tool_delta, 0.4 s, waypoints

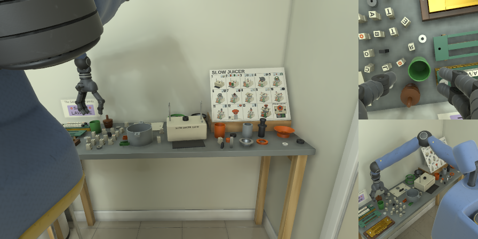R -502 290 1029, 0 100 -1, -97 0 24, 73, tips 0 -50 177, 15 46 178, -15 46 178. Base. Camera 426, -1 33 94, 100 4 0

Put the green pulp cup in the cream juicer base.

R496503523500499500481t500509500i500494500m500494500 B500500500
